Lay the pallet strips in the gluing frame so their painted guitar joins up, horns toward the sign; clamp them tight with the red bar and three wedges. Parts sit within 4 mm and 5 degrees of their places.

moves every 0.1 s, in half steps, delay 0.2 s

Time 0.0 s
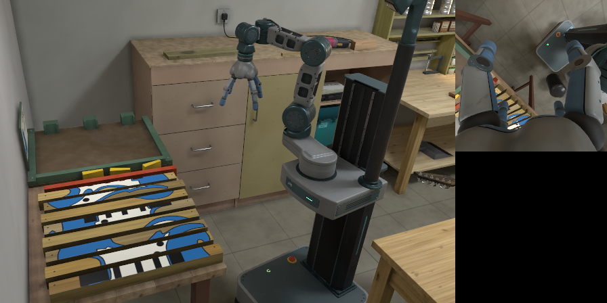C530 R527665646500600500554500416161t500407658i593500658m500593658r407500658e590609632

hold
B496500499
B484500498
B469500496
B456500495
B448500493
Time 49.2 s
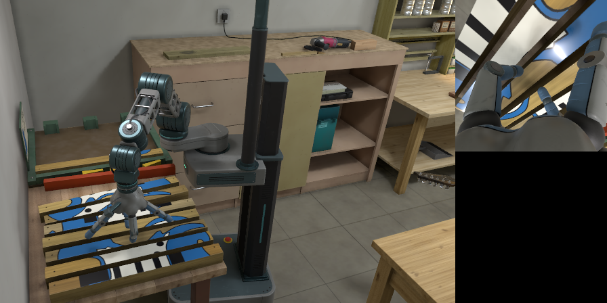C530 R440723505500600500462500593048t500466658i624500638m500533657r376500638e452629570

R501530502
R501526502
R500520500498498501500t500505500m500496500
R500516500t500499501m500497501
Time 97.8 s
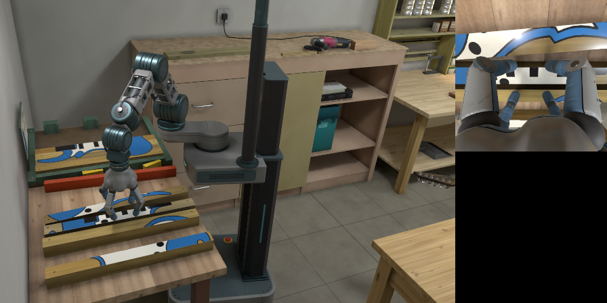C530 R427723534500600500592500462080t500451657i549500657m500549658r451500657e445620593

hold
R501512502t500502500i497500500m500496499r504500500
R500524503t500510498i486500497m500485497r514500497
R500528503t500504499i494500499m500494499r506500499
R500524503t500506499i491500498m500491498r509500498
R500518500t500501500i499500500m500498500r501500500
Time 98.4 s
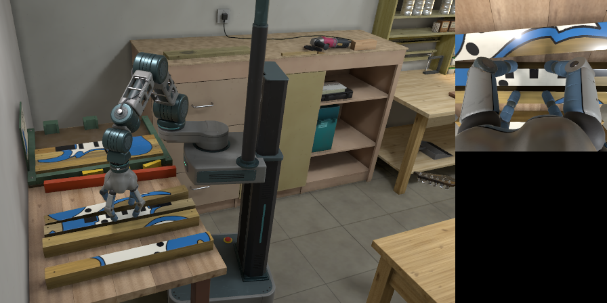C530 R427725535500600500592500462071t500454657i545500657m500544657r455500657e445620592

R502516499t500497501i505500501m500505501r495500501
R500520500t500492501i510500502m500510502r490500502
R501524502t500502500i496500500m500497500r503500500
Rt500507499i490500499m500490499r509500499
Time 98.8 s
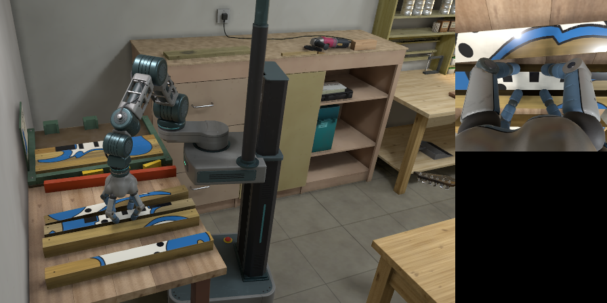C530 R427729534500600499592500462064t500457656i540500655m500540656r460500656e444622591

R500506500t500509499i488500498m500489498r511500499
Ri489500498m500489498r511500498
R499498498t500507498i487500497m500488497r511500497
R496480498t500508498i486500497m500487497r512500497
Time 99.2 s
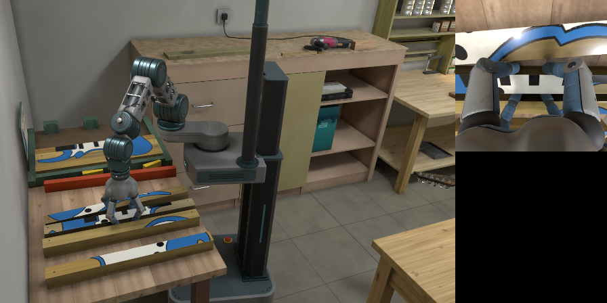C530 R427732535500600500592500462065t500457657i542500657m500542657r459500657e444623590

R490454495t500509498i485500496m500486496r514500496
R485422495i484500496m500484496r515500496
R483408496500502500500t500510498i483500495m500483495r517500495
R481422509500510500500i481500495m500482495r518500495
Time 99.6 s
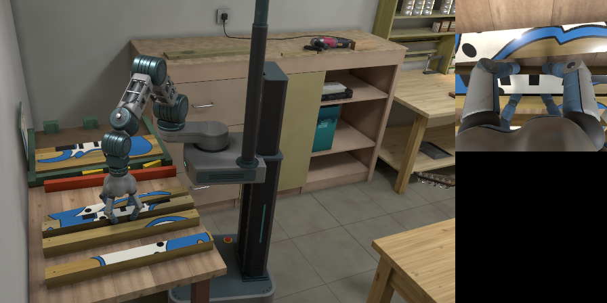C530 R426726534500600500592500462064t500458657i542500657m500541657r459500657e444622591

R480452525500520500500t500511497i480500494m500481494r519500494
R472478553500536500500t500512496i479500493m500480493r520500493
R466492577500552500500t500513496i478500492m500478493r521500493
R462498591500560500500t500513496i477500492m500477492r523500492
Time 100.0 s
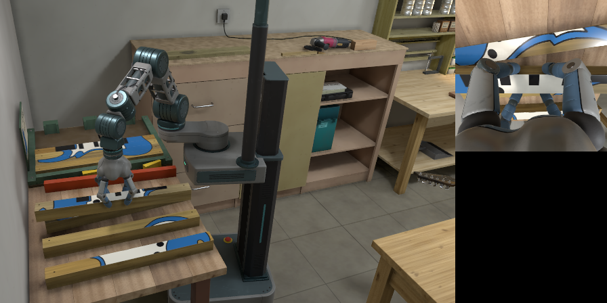C530 R422713537500600500588500453064t500458657i541500657m500541657r459500657e445617597

R462498594500562500500t500514496i475500492m500476492r524500492
R461498592502562499500t500515496i474500491m500475491r525500491
R461498592502562499500t500516495i473500490m500474490r526500490
R461498592500562500500i472501490m500473490r527501490
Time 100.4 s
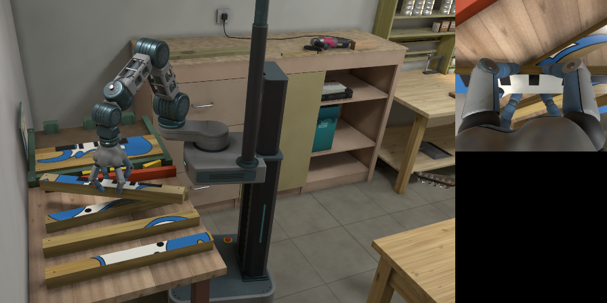C530 R414713556500600499560500420063t500459657i541500657m500541657r460500657e443613610

R462498594501562502500t500517495i471501489m500471489r528501489e498494562
R462498594503562500500t500518494i470501488m500470488r530501488
R461498592502562499500i469501487m500469488r531501488
R459498591500562500500t500519494i468501487m500468487r532501487
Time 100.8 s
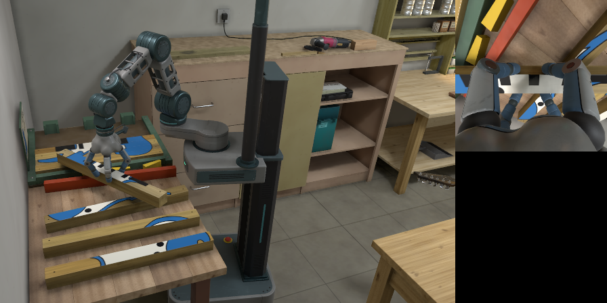C530 R406713575500600500518500402063t500459657i541500657m500540657r460500657e443610623

R461500592500562500500t500520493i466501486m500467486r533501486
R462498594500562500500t500521493i465501485m500466485r534501485
R462498594500562500500i464501484m500465484
R461498592500562500500t500522492i463501483m500464484r536501484
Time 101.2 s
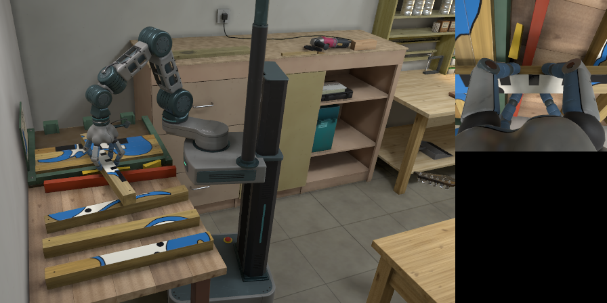C530 R398714594500600500473500404062t500459656i541500657m500540657r460500657e443609634

R461498592501562502500t500523492i462501483m500463483r537501483
R461498592501562502500t500524491i461501482m500462482r538501482
R461498592500562500500i461501481m500461481r539501481
R461498592500562500500
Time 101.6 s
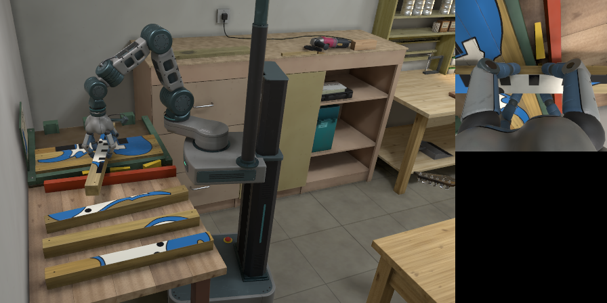C530 R390714614500600500433500425062t500459656i540500657m500540657r460500657e443609643

R461498592500560500500
R462498591500560500500
R461498592501562502500
R461498592501562502500
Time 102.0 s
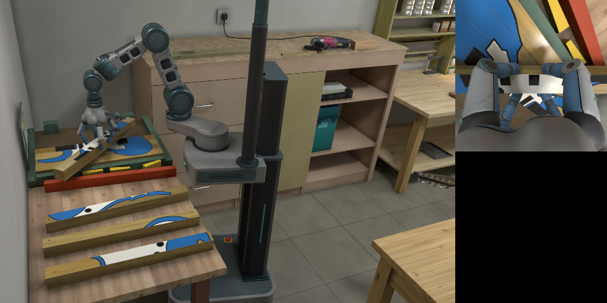C530 R382714633500600500408500462062t500459656i540500657m500540657r460500657e440609649

R461498592500562500500
R462498591500562500500
R462498588501560502500i461501481r539501481
R471498570501548502500i461501481r539501481e479516531
